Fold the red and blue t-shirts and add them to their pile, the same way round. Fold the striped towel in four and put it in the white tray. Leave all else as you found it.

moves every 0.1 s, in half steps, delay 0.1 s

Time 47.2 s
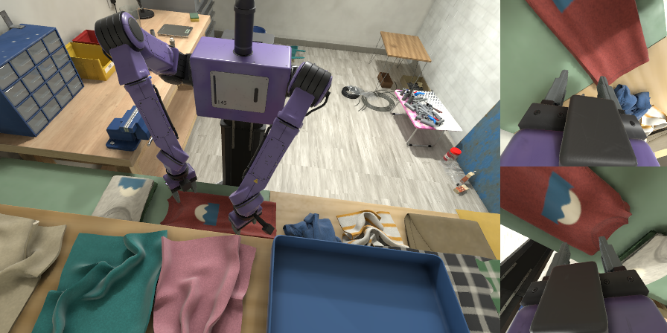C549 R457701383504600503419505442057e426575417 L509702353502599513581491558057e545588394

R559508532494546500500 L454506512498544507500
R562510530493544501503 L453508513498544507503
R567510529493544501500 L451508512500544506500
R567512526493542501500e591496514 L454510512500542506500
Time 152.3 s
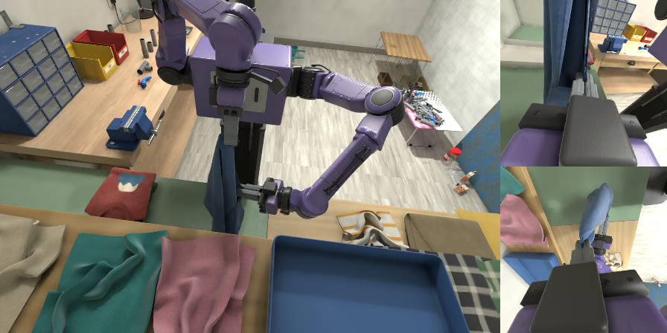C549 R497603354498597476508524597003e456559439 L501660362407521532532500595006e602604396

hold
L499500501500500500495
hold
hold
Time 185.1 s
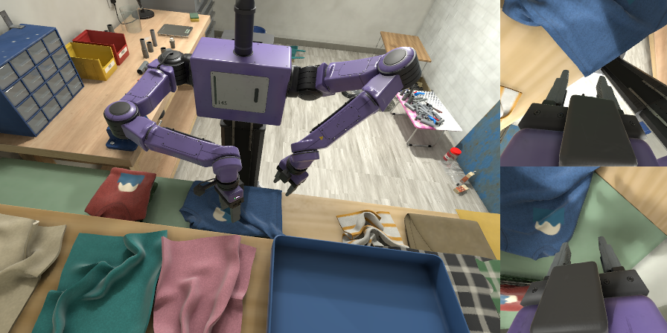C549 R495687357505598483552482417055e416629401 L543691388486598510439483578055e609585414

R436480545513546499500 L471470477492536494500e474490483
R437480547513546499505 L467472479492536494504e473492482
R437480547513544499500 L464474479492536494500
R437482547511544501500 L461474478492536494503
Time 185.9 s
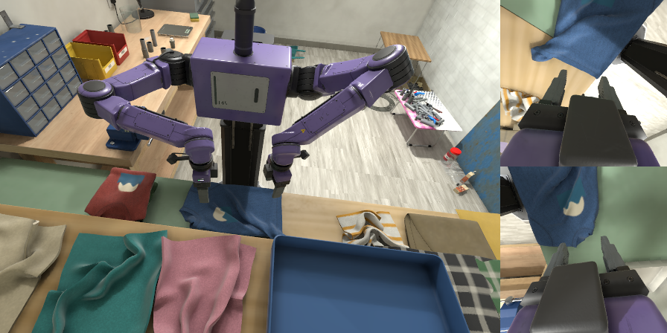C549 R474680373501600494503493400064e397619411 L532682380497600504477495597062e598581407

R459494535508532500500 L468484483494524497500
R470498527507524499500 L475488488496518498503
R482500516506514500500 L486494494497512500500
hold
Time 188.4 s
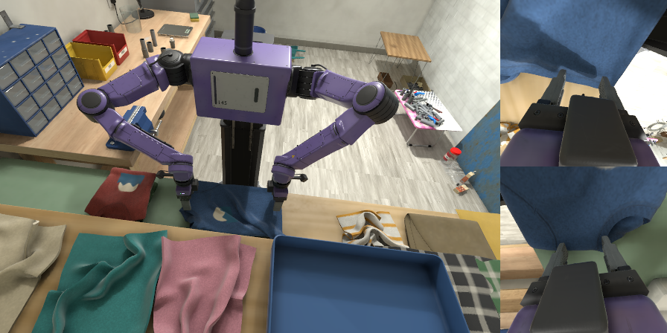C549 R454722390500600500501500400067e384638426 L542722391500600500499500600065e592599392

L501506501
R501502501500500500497
hold
hold
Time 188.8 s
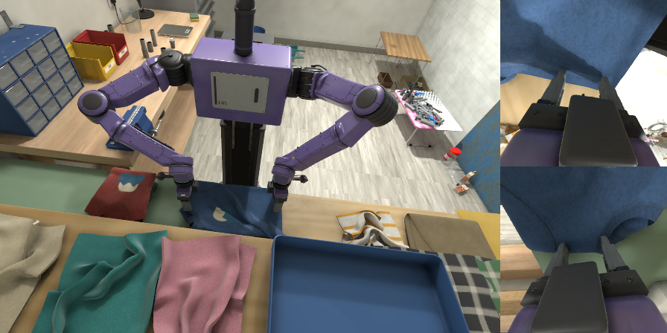C549 R454724390500600500501500400064e384639426 L542723391500600500499500600065e592601392

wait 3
R500500500500500500503 L500502500
R500502500 L500504500
R500506500
R500508500500500500497 L500506500
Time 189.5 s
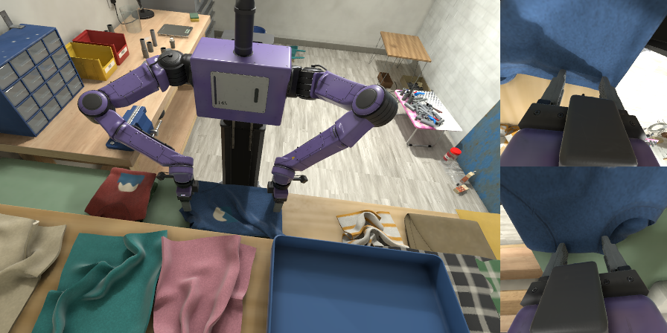C549 R454724390500600500501500400067e385639426 L542724391500600500499500600065e592601392

R500508500 L501506501
R500508500 L501506501
R500506500 L500506500
R500506500 L500506500
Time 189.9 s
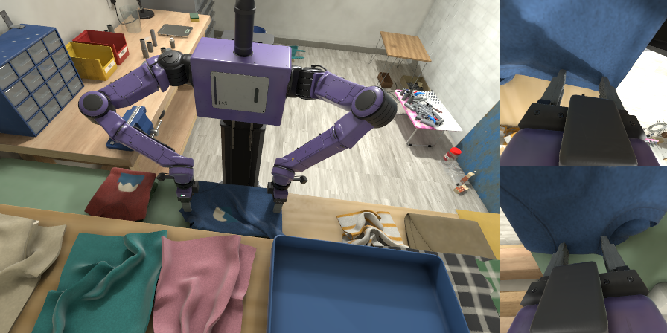C549 R454725390500600500501500400064e385640425 L542725391500600500499500600065e592602391

R500506500500500500494 L500506500500500500492
R500508500 L500506500
L500506500
R500506500 L500506500
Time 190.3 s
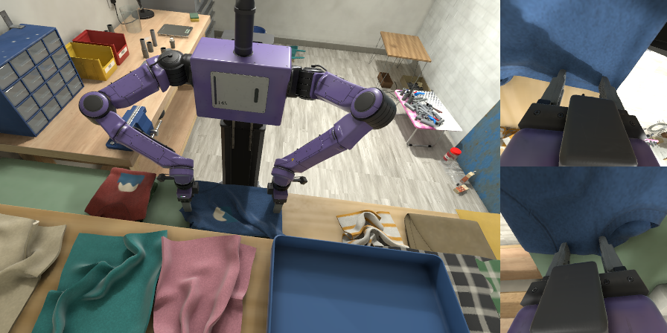C549 R454726390500600500501500400058e385640425 L542726391500600500499500600065e591603391

L500506500
hold
R500506500500500500503
hold
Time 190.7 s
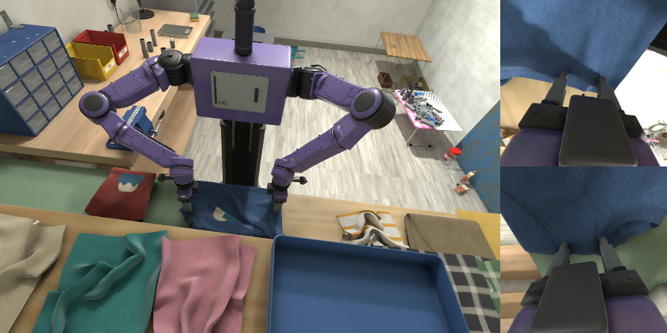C549 R454726390500600500501500400058e385640425 L542726392500600500499500600057e591603391

R500504500500502500494 L500504500500500500494
R500504500501502499490
hold
R500506500500500500503
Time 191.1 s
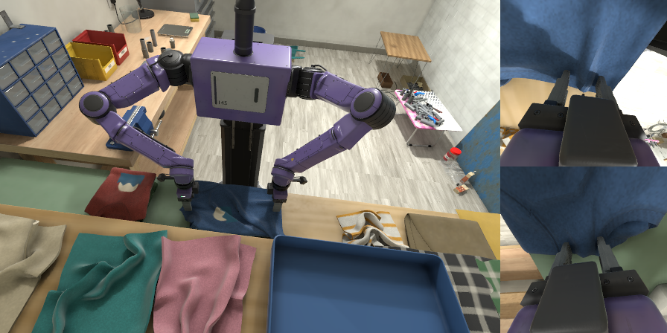C549 R454726390500600500500500400051e385640425 L542726392500600500499500600051e591603391

R500506500500500500495 L500506500500500500494
R500506500500500500490
L500504497
R499506501500500500503
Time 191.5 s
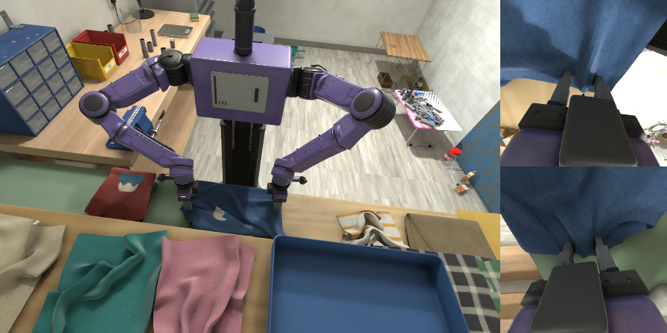C549 R454726390500600499500499400044e385640425 L542726392500600500499500600046e591603391

R499506501500500500496 L500506497500500500493
hold
L500504500
hold
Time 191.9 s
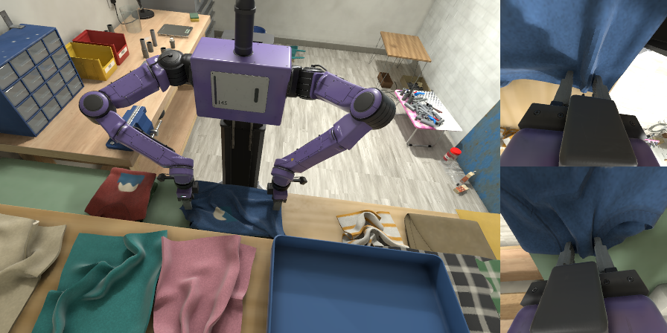C549 R454726390500600499500499400040e385640425 L542726391500600499500501600039e591603391

R499506499501500501492 L500506500500500500493
hold
hold
L501504499
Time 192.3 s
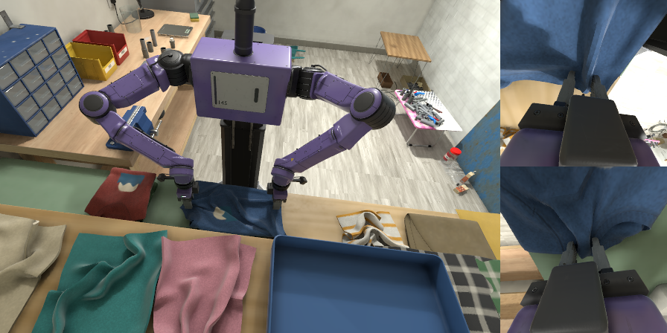C549 R454726390500600499500499400032e385640425 L542726392500600499500501600032e591603391

R500506500500500500494 L501504499501498499494
hold
L501506499500500500500
hold
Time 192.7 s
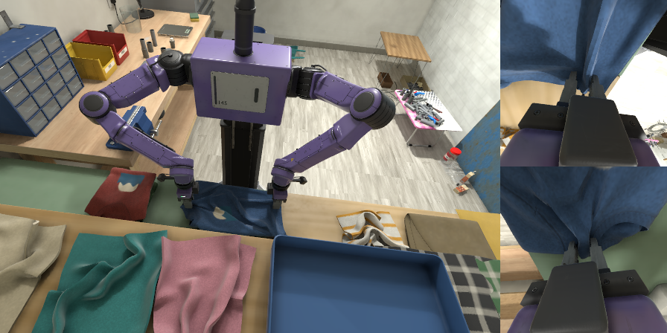C549 R454726390500600499500499400026e385640425 L542726392500600500499500600027e591603391

R500506500501500499493 L501506499500500500493
hold
hold
L500504500
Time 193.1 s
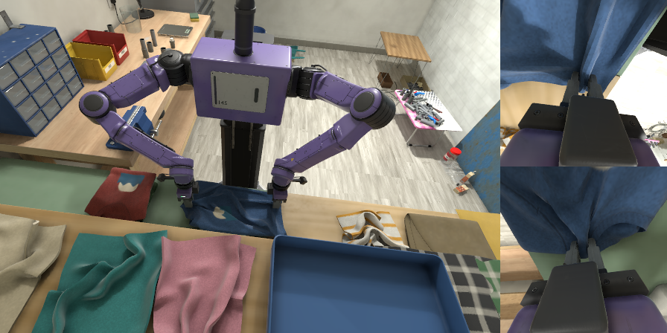C549 R454726390500600499501499400020e385640425 L542726391500600500499500600020e591603391

R500506500501500501494 L500504500500500500493
L500506500
hold
hold
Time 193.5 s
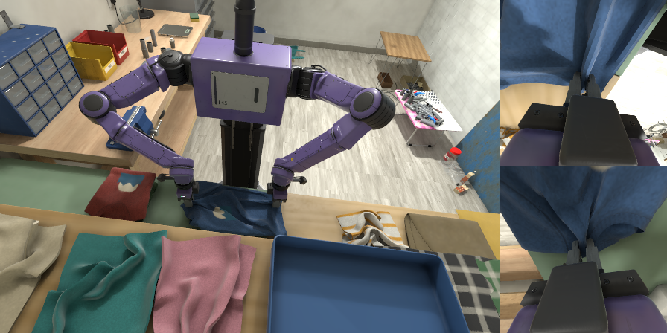C549 R455726390500600500501500400014e385640425 L542726392500600499499501600014e591603391

R499508501500500500494 L501504499500500500494
hold
R499506501 L501506499
hold
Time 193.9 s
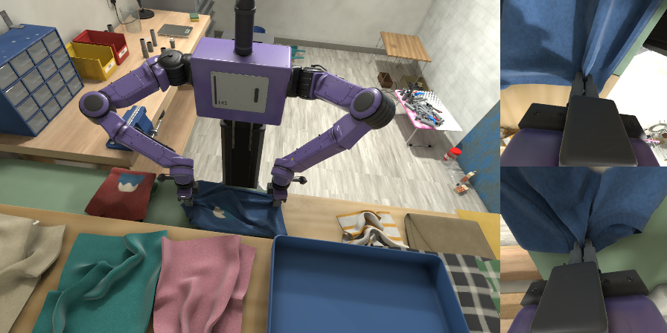C549 R455726390500600499501499400008e385640425 L542726392500600499500501600007e591603391

R499506501501500499497 L501506499501500499497
R499508501
hold
L501504499
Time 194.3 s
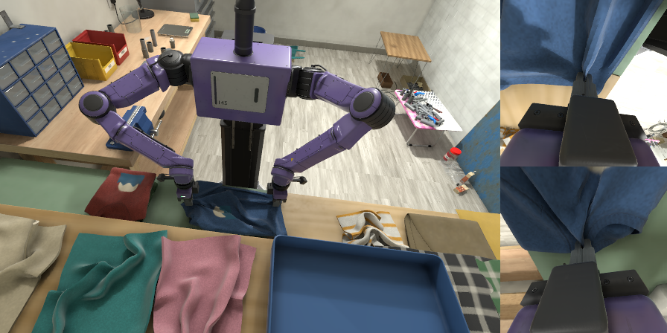C549 R454726390501600499501499400005e385640425 L542726392500600500500500600004e591603391

R499506501
R499506501501500501490 L501506499500500500490
hold
hold
R500508500
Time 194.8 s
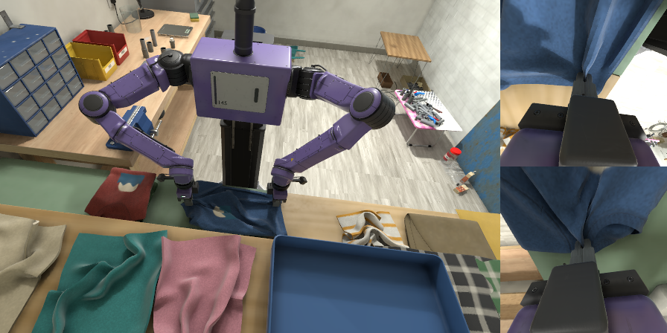C549 R454726390500600499501499400004e385640425 L542726392500600500500500600004e591603391

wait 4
R499506501 L501504499
R499498501e500492500 L501494499e500494497
R499480501e500476500 L501478499e500476497
R500460500e500458500 L499458499e500458500
R500444500e500448500 L499444501e500446503
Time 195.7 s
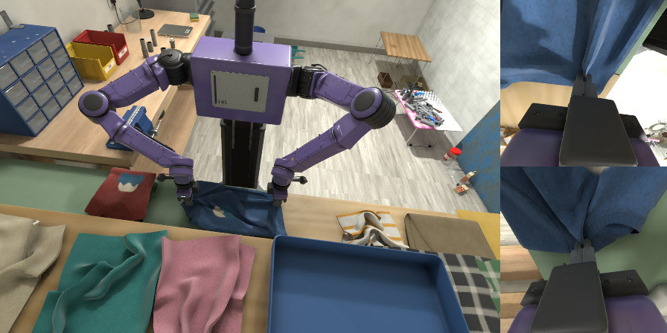C549 R454724390500600500501500400004e385636425 L542724391500600500500500600004e591599391

R500440500e497444500 L500440503e501442504
R499448501e500448500 L500448500e501448501
R500464500e503458500 L501464499e499462496
Le497480494
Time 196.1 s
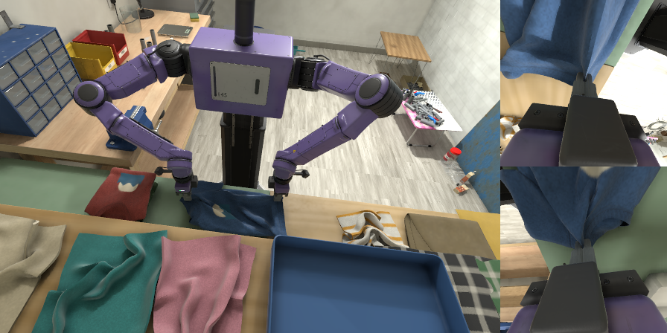C549 R454716390500600500501500400004e385629425 L542715392500600500500500600004e591592391

hold
hold
hold
hold
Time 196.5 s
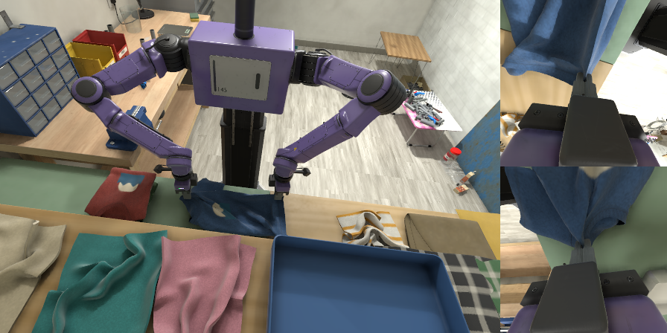C549 R454713390500600500501500400004e385626425 L542713391500600500500500600004e591589390

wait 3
R499482496497502500500 L497482494499500501500
R496462490 L495464486496500501500
R494438484494502500500 L494440476493502501500
R491422481493504501500 L493424469493502501500
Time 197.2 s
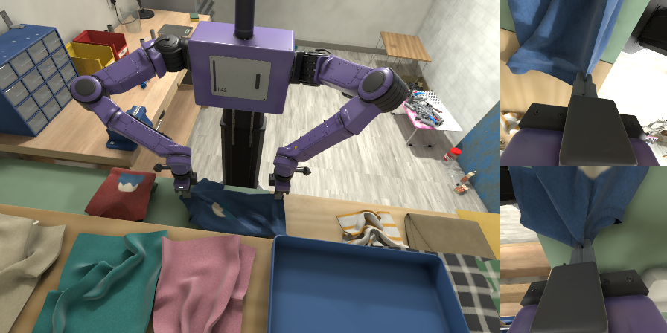C549 R454711389500600498500498400004e385625426 L542710390500600499500501600004e591587391

R491412478490504501500e485462511 L492414464492504500500e522440539
R491408476490504501500e488462511 L492410461490504501500
R490410474491504502500e488466511 L492410461490504501500
R491408473491504502500 L491410460490504501500
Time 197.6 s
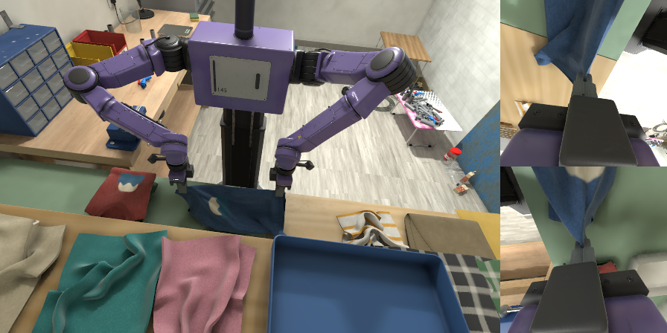C549 R453695385500600493498493400004e381617428 L541695384499600493502507600004e596575400

R490410474491504502500 L491410460490504501500
R491410473490504501500 L489410458490504501500
R490410474490504501500 L489412458490504501500
R490410471490504501500e495468510 L489412458490504501500e520474536
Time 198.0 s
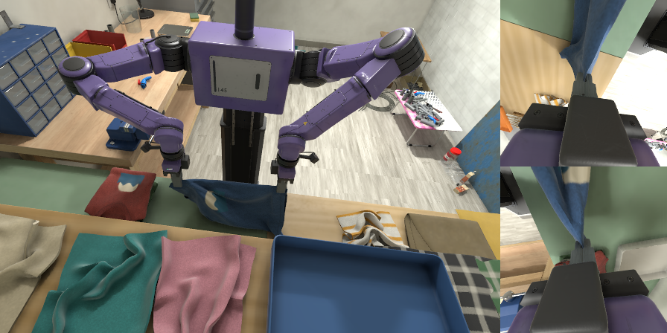C549 R451681381499599488496488401004e380612429 L539681378498599488504512599004e598570406

R490410471490504501500e495470510 L491412457489504499500e518478535
R490412471489504499500e497472508 L491410457489504499500e516480532
R490412471487504501500e497470508 L491410454489504499500
R489410470487506501500 L489410456489504499500
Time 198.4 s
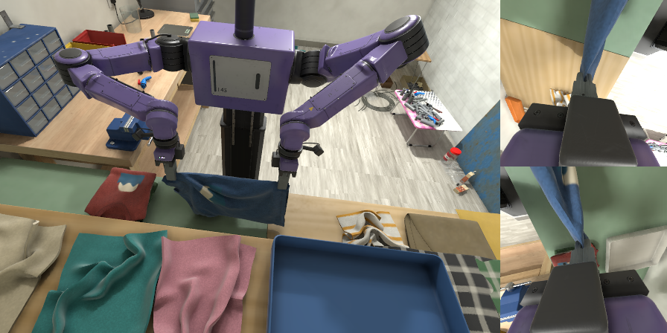C549 R449663375498598481493481402004e379605431 L537664369498598481507519598004e602564413

R489410470487506501500 L489412456487504501500
R490412468490506501500 L489414456487504501500
R491418470490504501500 L491418457489504499500
R493426474490504501500 L491424460490504501500e499492514
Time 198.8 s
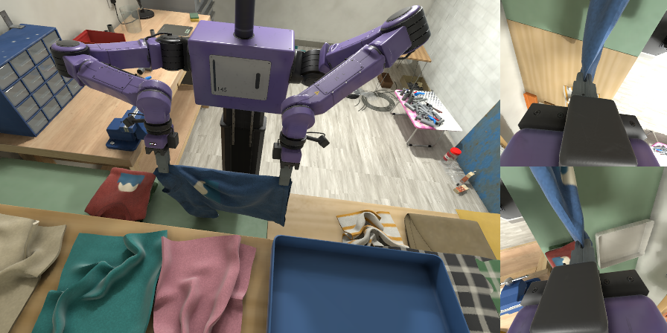C549 R447650371497597475491475404004e380600432 L536650363497597475508525596004e602562416

R494440478492502500500 L492440467492504500500e501496510
R494454484493502501500 L494454476493502501500
R496472490 L498474486
L499486493
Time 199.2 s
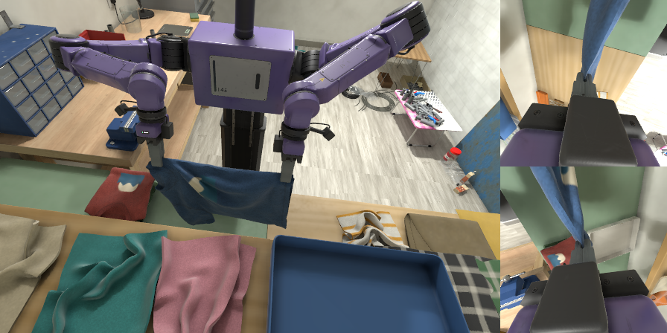C549 R446638366496595470489470405004e381595432 L534638356496595470510530595004e602560419

hold
hold
hold
hold
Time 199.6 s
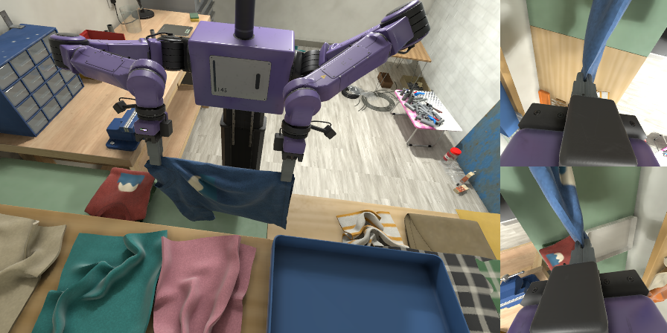C549 R446637366496595469489469406004e381595432 L534637356496595469510531595004e602560419

hold
hold
hold
hold
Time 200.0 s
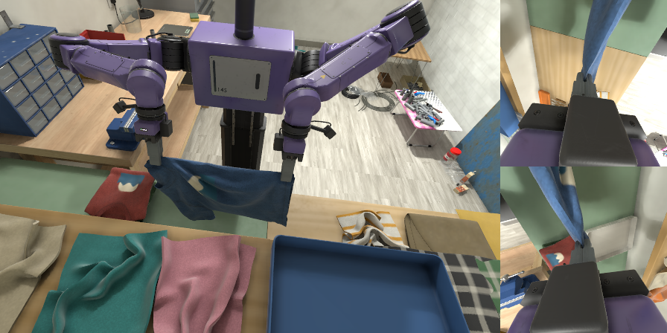C549 R446637366496595469489469406004e381595432 L534637356496595469510531595004e602560419

hold
hold
hold
hold
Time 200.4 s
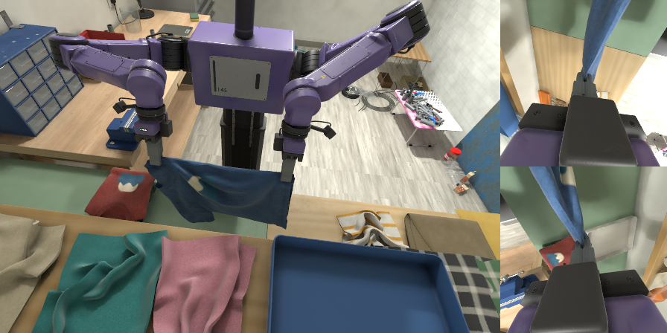C549 R446637366496595469489469406004e381595432 L534637356496595469510531595004e602560419

hold
hold
hold
hold
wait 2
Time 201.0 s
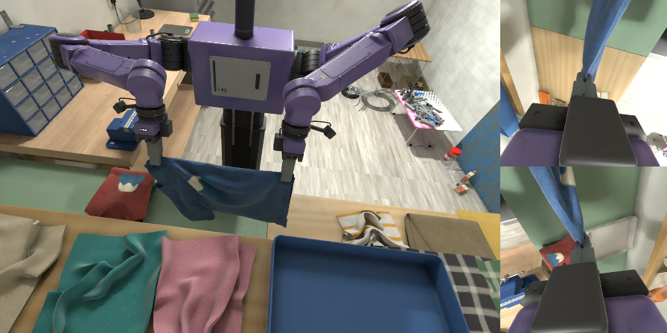C549 R446637366496595469489469406004e381595432 L534637356496595469510531595004e602560419

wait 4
R499500501
R496500501 L504500499
R493500501 L507500499
R493500501 L508500500
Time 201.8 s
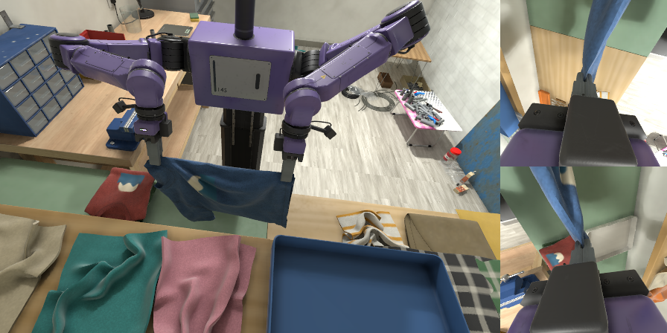C549 R446637366496595469489469406004e381595432 L535637356496595469510531595004e602560419

R493500501 L508500500
R493500501 L508500500
R491500502 L509500498
R491500502 L509498498
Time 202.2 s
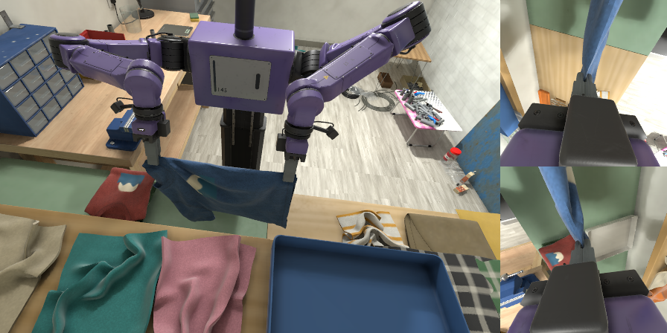C549 R444637366496595469489469406004e380596433 L536637356496595469510531595004e603561419

R491500502 L509498498499502499500
R492500500 L507498499
R492500500 L508500500
R492500500 L508500500500500500500
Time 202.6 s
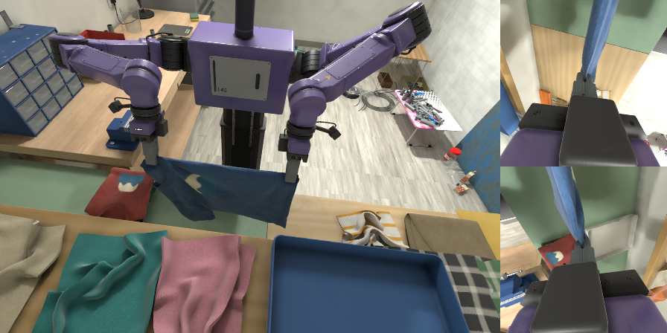C549 R443637366496595469489469406004e379596434 L537637355496595469511531594004e604561420

R491500502 L510500499
R491500502 L509500498
R491500502 L509500498
R500500500 L500500500
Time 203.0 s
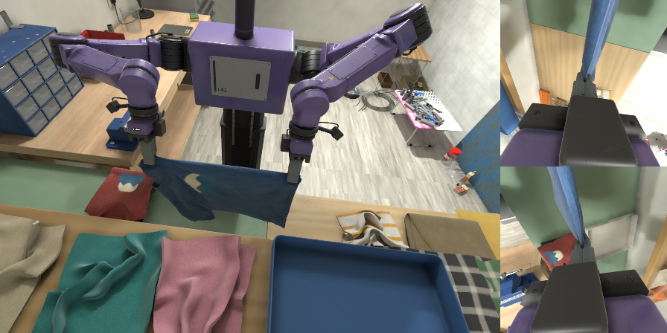C549 R442638367496595469489469406004e379596435 L539637355496595469511531594004e605562420

hold
hold
hold
hold
hold
